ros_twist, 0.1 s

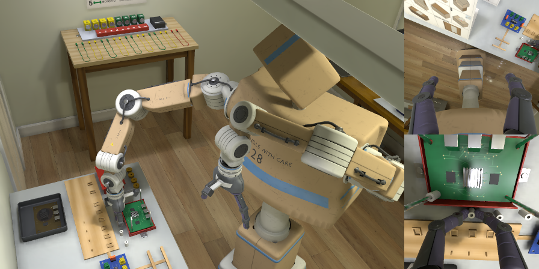R 325 -468 839, 0 -1 -100, 40 92 0, 7, tips 0 -12 145, 0 11 146. L 284 -21 1233, 0 0 -100, 0 -100 0, 126, tips 0 75 146, 0 -74 147. Base. Camera 915 409 2095, -60 -50 -62, -67 74 5

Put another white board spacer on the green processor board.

right_twist: {linear: {x: 0.000, y: 0.000, z: 0.000}, angular: {x: 0.00, y: 0.00, z: 0.00}}
right_gripper: {position: 0.000}
right_thumb: {thumb_x: 0.000, thumb_y: 0.000, thumb_z: 0.000}
right_index: {index_x: 0.000, index_y: 0.000, index_z: 0.000}
left_twist: {linear: {x: 0.000, y: 0.000, z: 0.000}, angular: {x: 0.00, y: 0.00, z: 0.00}}
left_gripper: {position: 0.126}
left_thumb: {thumb_x: 0.000, thumb_y: 0.000, thumb_z: 0.000}
left_index: {index_x: 0.000, index_y: 0.000, index_z: 0.000}
cmd_vel: {linear: {x: 0.000, y: 0.000}, angular: {z: 0.00}}
